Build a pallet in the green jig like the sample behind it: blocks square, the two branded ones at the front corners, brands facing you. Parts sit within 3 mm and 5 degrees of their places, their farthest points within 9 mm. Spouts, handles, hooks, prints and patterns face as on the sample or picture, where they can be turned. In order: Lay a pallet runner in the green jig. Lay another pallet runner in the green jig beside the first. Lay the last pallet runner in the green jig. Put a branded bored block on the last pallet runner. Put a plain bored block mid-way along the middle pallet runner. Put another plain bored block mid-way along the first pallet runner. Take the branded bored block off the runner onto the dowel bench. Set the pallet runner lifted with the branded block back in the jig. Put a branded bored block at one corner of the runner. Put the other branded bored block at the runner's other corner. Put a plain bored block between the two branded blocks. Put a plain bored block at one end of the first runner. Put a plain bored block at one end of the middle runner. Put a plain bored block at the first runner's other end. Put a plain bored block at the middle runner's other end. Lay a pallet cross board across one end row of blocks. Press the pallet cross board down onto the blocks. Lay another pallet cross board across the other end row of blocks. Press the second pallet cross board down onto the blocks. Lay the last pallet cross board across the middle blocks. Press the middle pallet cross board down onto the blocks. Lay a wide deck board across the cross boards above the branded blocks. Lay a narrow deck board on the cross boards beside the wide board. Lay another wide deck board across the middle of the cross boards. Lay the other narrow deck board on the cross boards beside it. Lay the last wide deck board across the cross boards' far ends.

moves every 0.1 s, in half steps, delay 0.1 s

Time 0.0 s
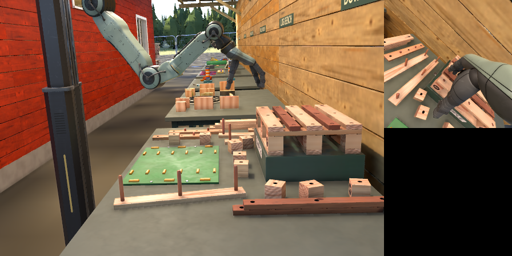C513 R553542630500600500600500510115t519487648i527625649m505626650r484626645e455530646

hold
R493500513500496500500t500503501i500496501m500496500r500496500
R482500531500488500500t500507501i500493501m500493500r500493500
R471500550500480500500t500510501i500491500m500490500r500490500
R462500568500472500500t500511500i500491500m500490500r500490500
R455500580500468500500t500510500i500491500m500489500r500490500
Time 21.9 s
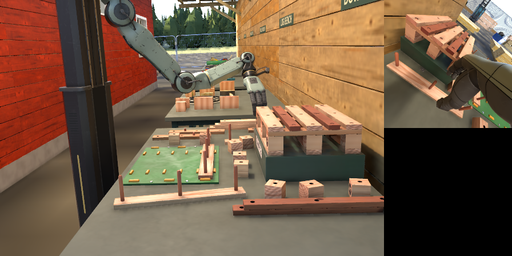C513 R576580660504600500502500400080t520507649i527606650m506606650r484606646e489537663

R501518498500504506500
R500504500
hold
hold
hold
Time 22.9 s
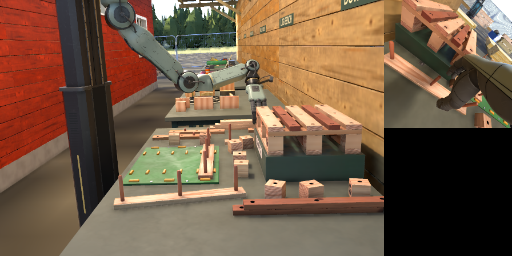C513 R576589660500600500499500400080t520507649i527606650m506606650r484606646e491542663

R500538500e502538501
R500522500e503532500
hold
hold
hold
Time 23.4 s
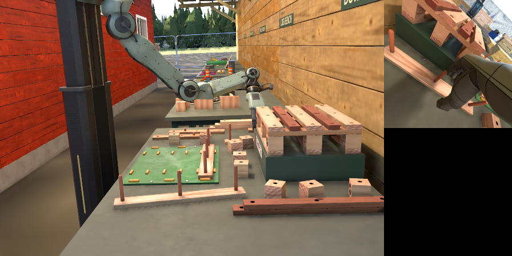C513 R576596660500600500499500400080t520507649i527606650m506606650r484606646e491549663

hold
hold
R512504495
R525508493
R532512491
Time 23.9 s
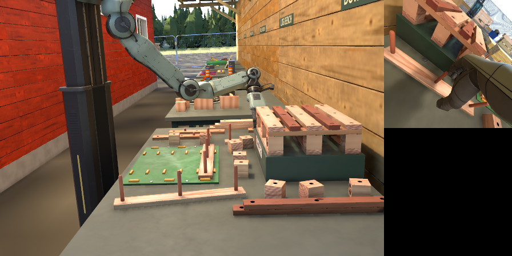C513 R578597659500600500499500400080t520507649i527606650m506606650r484606646e493546663

R533516489
R523518491500500500500
R512518495
R504512498
R500506500
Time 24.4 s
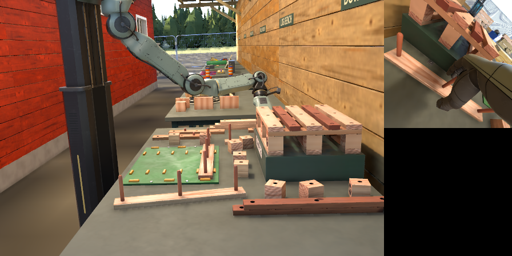C513 R584601658500600500499500400080t520507649i527606650m506606650r484606646e498542663

hold
R502502501
hold
hold
R498500499
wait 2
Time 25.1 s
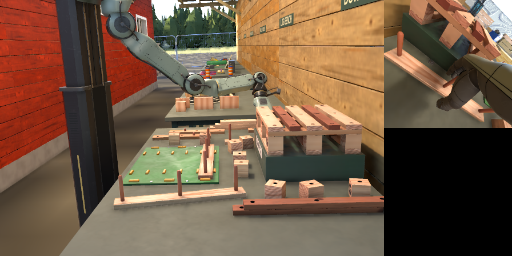C513 R584602658500600500499500400080t520507649i527606650m506606650r484606646e498542663

R502508501
R500520503
R499526502
R500528500
R500522500
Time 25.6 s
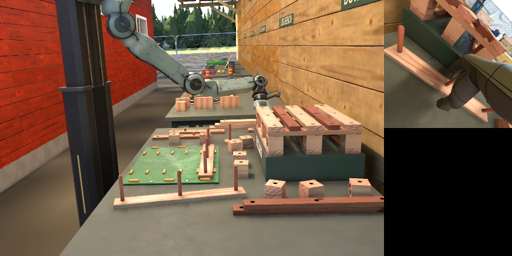C513 R584607658500600500499500400080t520507649i527606650m506606650r484606646e498541664

R500516500
R500508500
R500504500
Rt500502500m500498500r500498500
Rt500505500i500497500m500495500r500495500
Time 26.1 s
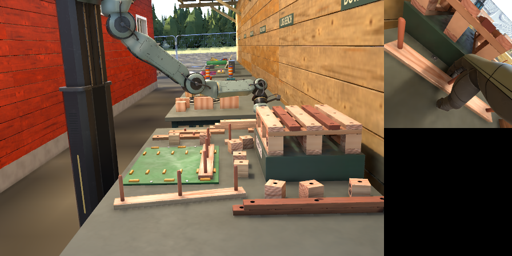C513 R584610658500600500499500400080t520507649i527606650m506605650r484606646e499541664

Rt500509500i500493500m500492500r500492500
Rt500510500i500490500m500490500r500490500
Rt500511500i500489500m500498500r500489500
Rt500510500i500489500m500503500r500489500
Rt500509500i500501500r500489500
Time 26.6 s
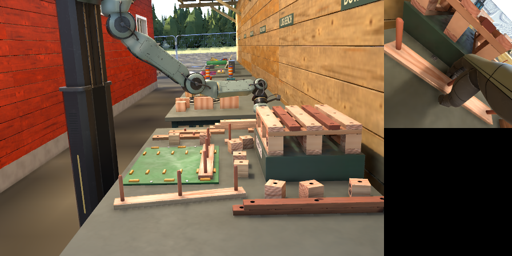C513 R584610658500600500499500400055t520522649i527593650m506599650r484591646e499541664

Rt500509500r500489500
Rt500503499i500495499m500497500r500501500
Rt501516496i500484498m500493499
Rt502529492i500478496m500490498
Rt502532490i500479495m500491498r500499499
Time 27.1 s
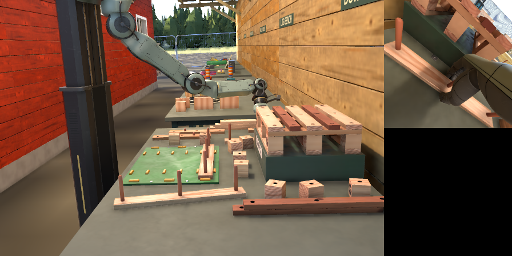C513 R584610658500600500499500400047t520527648i527590650m506594649r484590646e499541664

Rt503532491i499476495m500492499r500493498
Ri499475494
Rt503532490
hold
hold
R500482500
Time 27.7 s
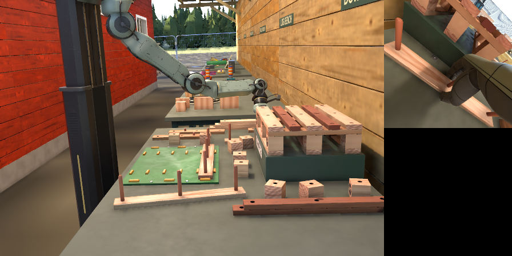C513 R584610658500600500499500400044t520527648i527590650m505590649r484589645e499541664

R500462500
R500446500
R498436499
R498436499
R498446499
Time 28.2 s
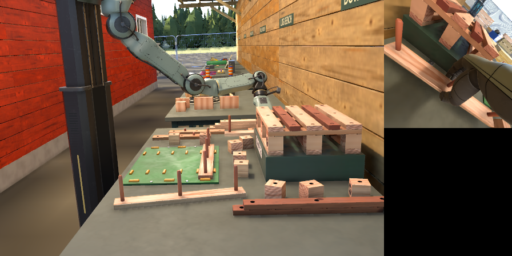C513 R584597658500600500499500400044t520527648i527590650m505590649r484588645e498542663

R500464500
R500480500
R500494500
R500502500
R500504500
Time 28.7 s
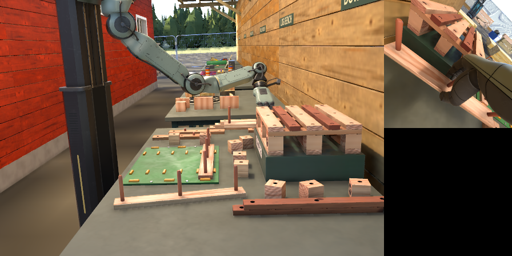C513 R584590658500600500499500400044t520527648i527590650m505590649r484588645e498541664

hold
hold
hold
B497500500
B488500502
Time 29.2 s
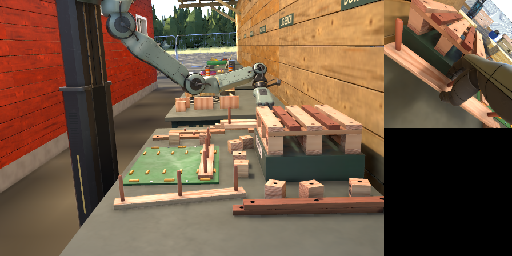C513 R584591658500600500499500400044t520527648i527590650m505590649r484588645e498541664

B476500504
B464500504
B455500505
B449500506
B447500507
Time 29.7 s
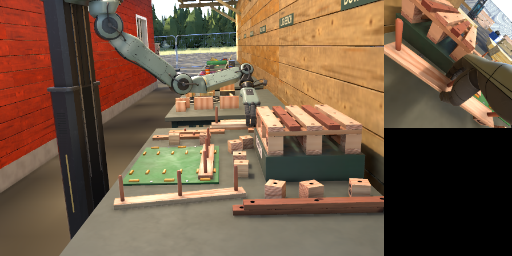C513 R563591668500600500502500400044t520527648i527590650m505590649r484588645e478541672

R500500500 B448500508
B452500508
B459500507
B468500506
B480500504
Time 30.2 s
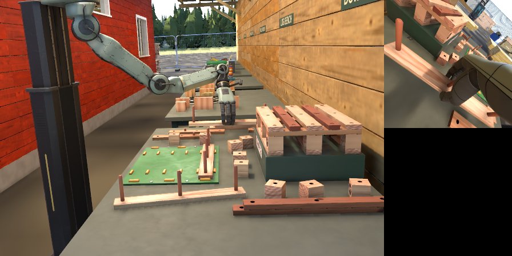C513 R539590680500600500504500400044t520527648i527590650m505590649r484588645e453541681

R504502498500500503500 B492500501
hold
hold
hold
hold
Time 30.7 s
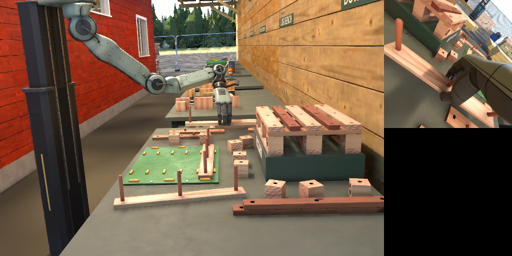C513 R537591680499600500504500400044t520527648i527590650m505590649r484588645e452541681

R496474499500496497500
R496456496500492492500
R486450489498488490500
R476446479498484490500
R464454471498480493500
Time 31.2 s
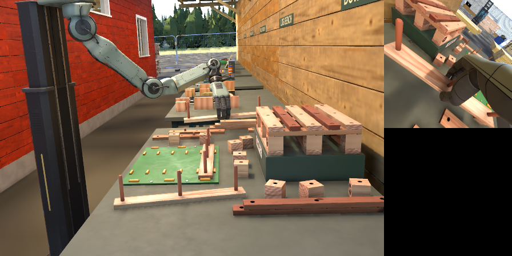C513 R535580678506600500514499401044t520527648i527590650m505590649r484588645e445548679

R451474459497478497500
R444488449497476500500
R438498440497476506500t502533490m500495498r501495500
R429506435497474509500
R427510432499472510500
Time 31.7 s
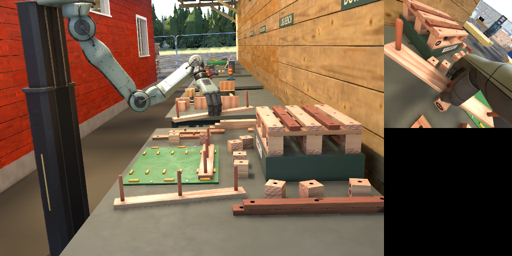C513 R518577663505600499537498407044t520527648i527590650m505590648r484588646e428562669

R425510431500472508500
R427510432500470506500r500494499
R428512431499468504500
R432512429497468503500
R438510429499468501500
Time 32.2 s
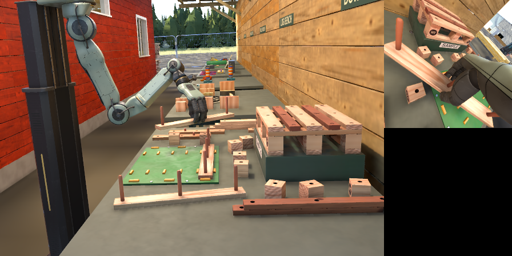C513 R498580644500600500563500423044t520527648i527590650m505590648r484588646e405573657

R448510427500466500500
R455510426500466500500
R463510426499466501500
R472512426499466501500
R476512427500466500500
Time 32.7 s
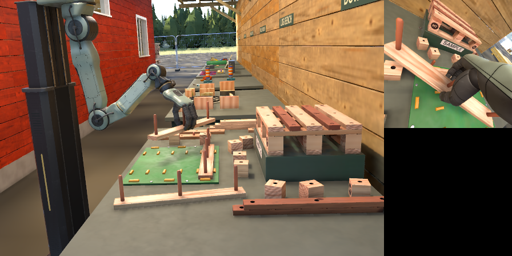C513 R486583623500600500586500448044t520527648i527590650m505590648r484588646e390575652

R479510427500466500500
R480510425500466500500
R479512424499466499500
R480520425497466500500
R480530428499466501500
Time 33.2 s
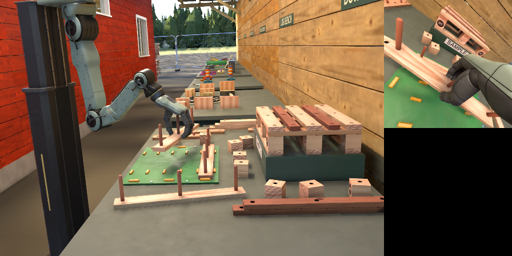C513 R480587602500600500598500480044t520527648i527590650m505590648r484588646e390575646

R485542441500472500500
R489550459499482499500
R493550479499490501500
R496540493499496501500
R499526499
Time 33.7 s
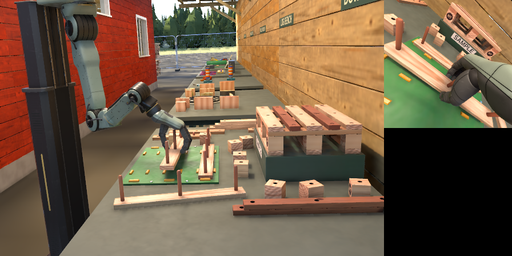C513 R477600592500600501600500496044t520527648i527590650m505590648r484588646e390575644

R500514500
R500506500
hold
hold
R500500500500498500500
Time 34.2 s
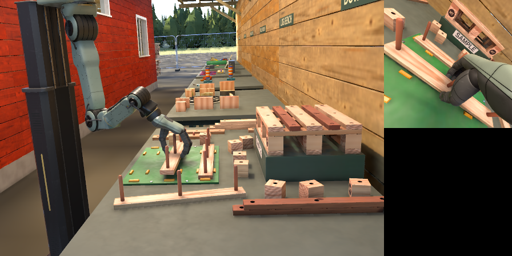C513 R477602592500600500600500496044t520527648i527590650m505590648r484588646e389575644

R501504499
R503504500500498497500
R503502500
R500502500500498500500
R501504501500496500500
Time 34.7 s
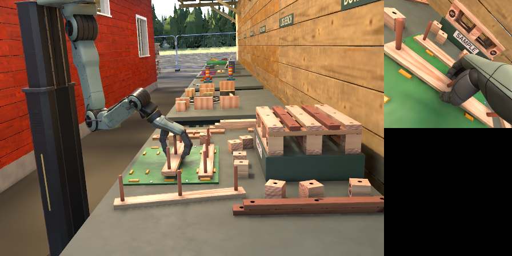C513 R478604592501600500600499498044t520527648i527590650m505590648r484588646e389575644

R501506501
R500508500
R500512500
R500512500
R500510500
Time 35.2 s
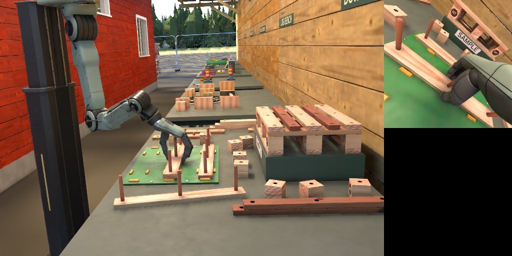C513 R478606592501600500600499499044t520527648i527590650m505590648r484588646e389575645

R500508500
Rt501532490i500475494
R500502500
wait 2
Rt500517496i500487498m500497499r500497500
Rt500499500i500499500m500499500r500499500
R500500500i500501500m500501500r500501500
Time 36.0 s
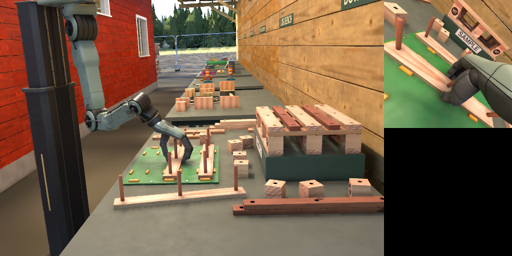C513 R478608592501600500600499499045t520526648i527590650m505590648r484588646e389575645

R499498501
R499494501t500501500i500501500m500502500r500502500
R500488500t500500499i500501500
R500470500t500496500i500504500m500505500r500505500
R500450500t500488500i500508500m500509501r500509499
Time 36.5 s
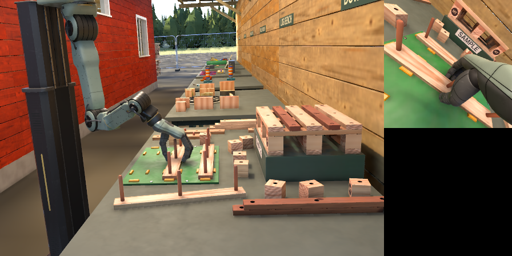C513 R478606592501600500600499499050t520524648i527593650m505592648r484590646e389575644

R501430499m500509501r500509499
R503416497t499493500i500503500
R505406489500504500500m500501501
R509402476500508500500
R519416454501512501500m500498500
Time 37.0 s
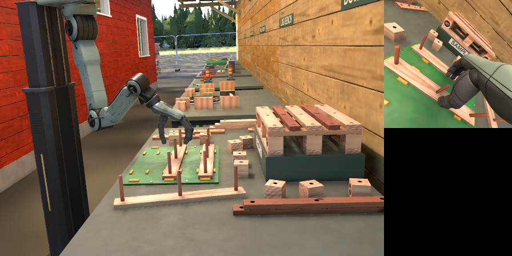C513 R479583590502600499600498497069t519512648i527599650m505602650r484600645e398573636

R530438432501518501500m500498500
R536470413500524500500
R539496404500526500500
R540512403500526500500
R542518404499528499500
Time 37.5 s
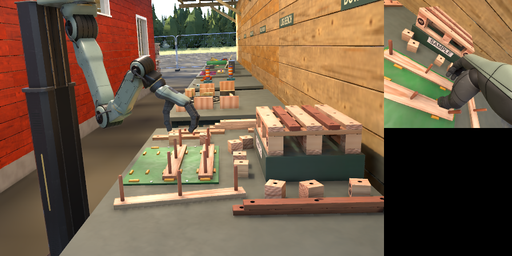C513 R488573568501600501597499477068t519512648i527599650m505599650r484600645e410565620

R540522403497528500500
R540522403497528500500
R540520403497528497500
R538522403497528497500
R533524405496530499500
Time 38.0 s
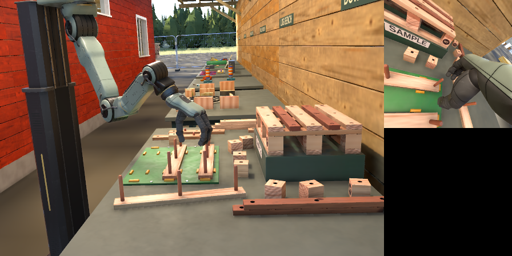C513 R499578541501600501588500452068t519512648i527599650m505599650r484600645e419556608

R526526406497532500500
R511528416497536500500
R497528428496538499500
R483530442496536499500
R474528455497536500500
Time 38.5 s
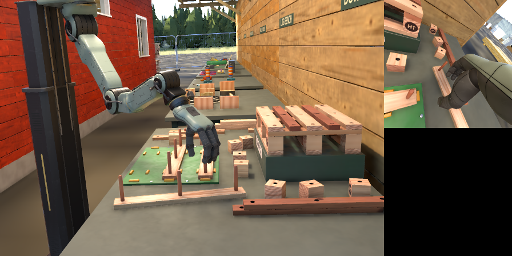C513 R503585518500600501567500426068t519512648i527599650m505599650r484600645e424548600

R465530464497538500500
R460530467497538500500
R458532468497536500500
R461530471499534501500
R466530475500532500500
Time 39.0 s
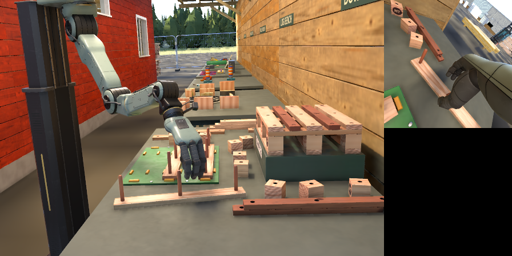C513 R492593508501600500537500407068t519512648i527599650m505599650r484600645e423548600

R471526478500526500500
R477526483499518501500
R486524489499512501500
R493518496500508500500
R497510497
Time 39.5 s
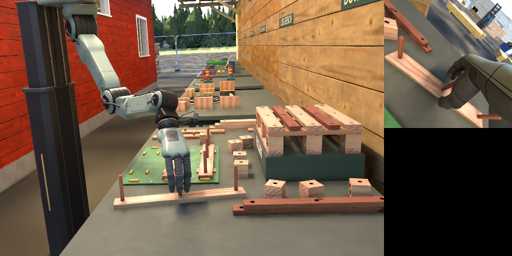C513 R486600503500600500518500402068t519512648i527599650m505599650r484600645e423548599

hold
hold
R500500500
hold
hold
R499510501499502501500
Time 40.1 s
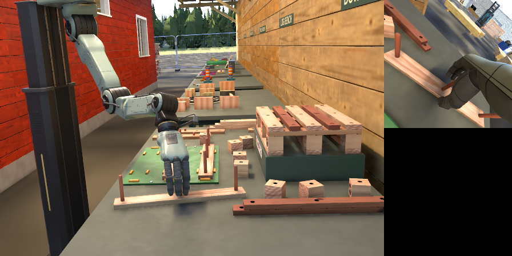C513 R486601503500600500518500402068t519512648i527599650m505599650r484600645e423548599

R499520501
R501528501
R500528500t500502500i500499500m500498500r500498500
R500524500t500506500i500495500m500495500r500495500
R500516500t500509500i500492500m500492500r500492500
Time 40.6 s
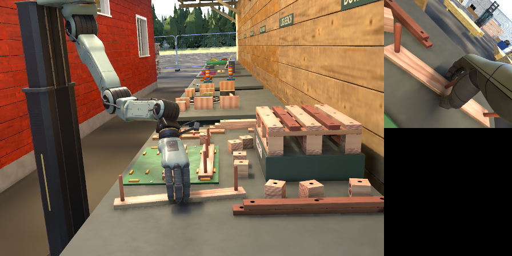C513 R486608503500600499517499401064t519515648i527598650m505597650r484598645e423548599

R500508500t500511500i500490500m500490500r500490500
R500504500t500511500i500489500m500489500r500489500
Rt500509500i500489500m500489500r500489500
Rt500503499i500496499m500499499r500495500
Rt502519496i500491497m500497498
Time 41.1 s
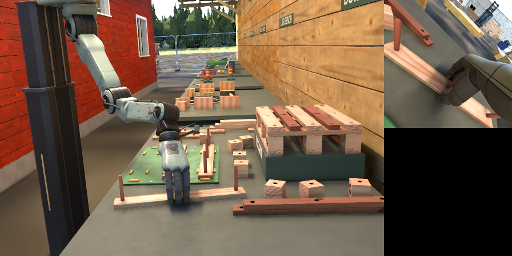C513 R486609503500600499517499401046t519521649i527587651m505586651r483585646e423548599

Rt503533491i500485496m500494497r501497499
R500496500t503536490i500482495m500492497r501496499
R500478500t503536490i499479495m501489497
R499454501
R499430504
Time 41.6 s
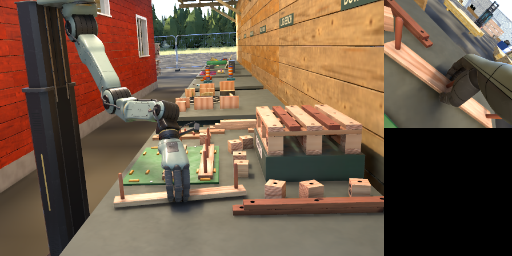C513 R486605503500600499517499401044t520524648i527587650m505586650r484585645e423548600

R496416510501498501500i500479495
R491410521501490501500
R485414536500484500500
R480434547500480500500
R477456553501478501500
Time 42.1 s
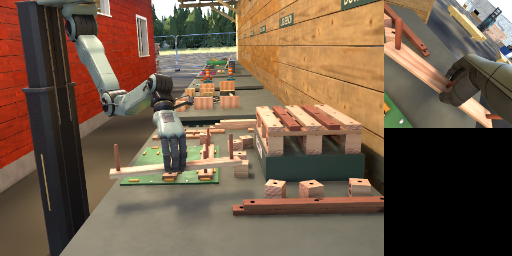C513 R483583510500600499527499404044t521524649i527587650m505586650r484585645e419553603

R481476543501480501500
R489490529503486500500
R495498514
R499498504501498501500t501536489m500490497
hold
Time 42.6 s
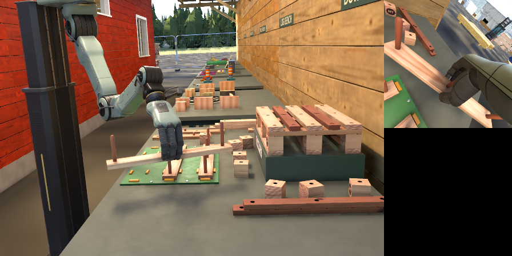C513 R480580517500600500537500407044t520524649i527587650m505586650r484585645e416556607

hold
R493498519500492500500
R482496539500484500500
R476496557500476500500
R470492568500470500500
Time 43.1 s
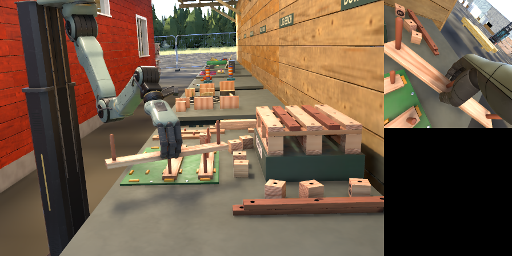C513 R477579525500600499548499412044t520524648i527587650m505586650r484585645e412560611

R466494578500466500500
R465494583501464499500
R463494584503462500500
R464494587501462501500
R464494587501462501500
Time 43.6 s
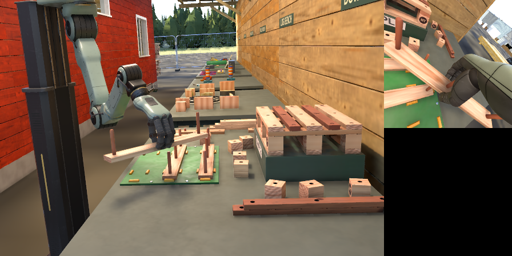C513 R467578548500600498575499434044t520524648i527587650m505586650r484585645e400569624

R465494586503462500500
R463494584503464500500
R463494584501464501500t500535489r500495499
R462494586501462501500
R464496587503462500500
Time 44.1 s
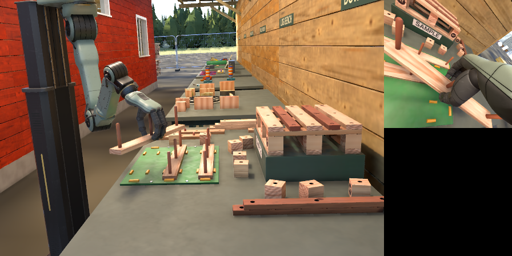C513 R457576572501600498593498464044t520524648i527587650m505586650r484585645e391574635

R465504586503462500500
R466518581503464503500
R470550568503470503500
R478576554503476500500
R487584534503486500500
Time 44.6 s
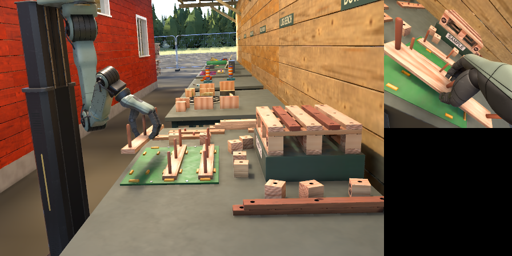C513 R448586592501600499600499494044t520524648i527587650m505586650r484585645e381576651

R492574514500494500500
R497558503
R500542500
R500528500
R499514501
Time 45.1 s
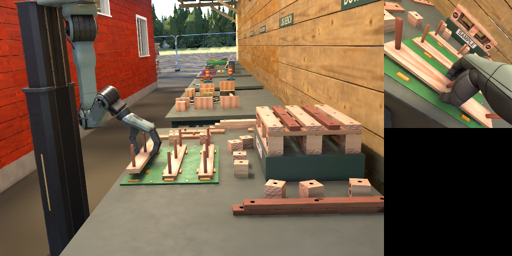C513 R448601594501600499600499497044t520524648i527587650m505586650r484585645e376576659

R499506501
R500502500
hold
hold
R500500500500498500500
R500502500
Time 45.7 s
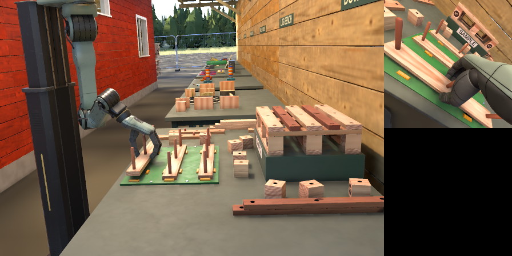C513 R448602594501600499600499497044t520524648i527587650m505586650r484585645e376576659

R500502500500498500500
R500502500
R500504500500498500500
R500504500499496501500
R499506499t499535490
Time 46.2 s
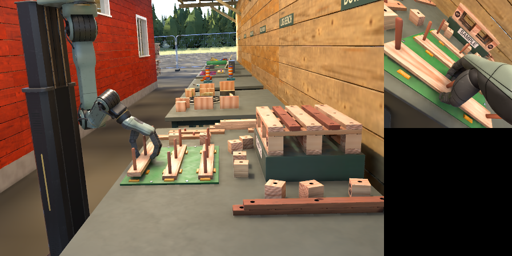C513 R448604594501600499600499499044t520524648i527587650m505586650r484585645e376576659

R500508500
R500510500
R500512500
R500512500
R499510501
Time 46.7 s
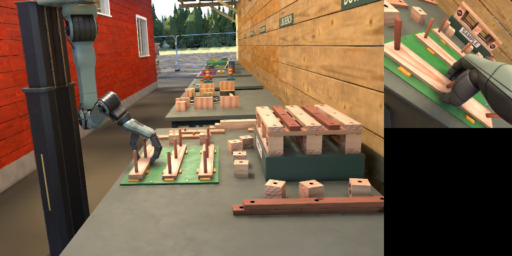C513 R448606594501600499600499500044t519524648i527587650m505586650r484585645e376576660

R499506501
R500504500
R500502500
hold
hold
Rt500518496i500490498m500495499r500497499
